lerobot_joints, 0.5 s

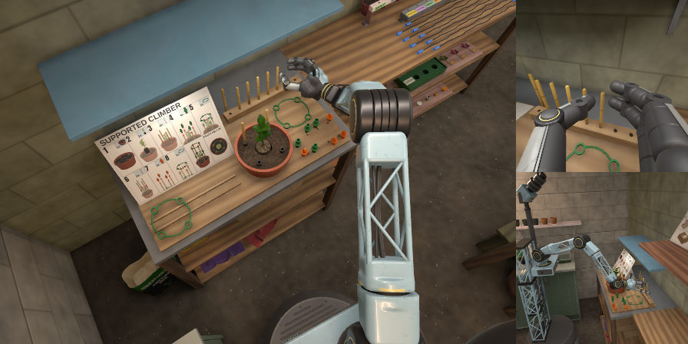R joints 27 66 -4 79 -59 -59 124, 993 -295 1042, 92 32 -20, 33 -94 0, 22, tips 0 -24 176, 30 22 178, 0 21 178, -30 124 157. Torso joints 638. Base. Camera 209 182 2051, 40 -16 -90, -44 -90 -3
{"j1.pos": 26.9, "j2.pos": 65.6, "j3.pos": -4.3, "j4.pos": 78.5, "j5.pos": -59.2, "j6.pos": -59.4, "j7.pos": 123.5, "grip.pos": 14, "thumb_x.pos": 0.0, "thumb_y.pos": -23.7, "thumb_z.pos": 176.1, "index_x.pos": 30.3, "index_y.pos": 21.6, "index_z.pos": 177.9, "middle_x.pos": 0.0, "middle_y.pos": 21.2, "middle_z.pos": 177.9, "ring_x.pos": -30.3, "ring_y.pos": 124.5, "ring_z.pos": 157.0, "t1.pos": 638.1, "forward.pos": 0.0, "left.pos": 0.0, "turn_left.pos": 0.0}

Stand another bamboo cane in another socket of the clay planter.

{"j1.pos": 27.7, "j2.pos": 70.1, "j3.pos": -5.0, "j4.pos": 71.6, "j5.pos": -64.5, "j6.pos": -61.5, "j7.pos": 127.5, "grip.pos": 14, "thumb_x.pos": 0.0, "thumb_y.pos": -23.8, "thumb_z.pos": 176.0, "index_x.pos": 30.3, "index_y.pos": 21.7, "index_z.pos": 177.8, "middle_x.pos": 0.0, "middle_y.pos": 21.1, "middle_z.pos": 177.9, "ring_x.pos": -30.3, "ring_y.pos": 124.5, "ring_z.pos": 157.0, "t1.pos": 638.1, "forward.pos": -0.2, "left.pos": 0.0, "turn_left.pos": 0.0}
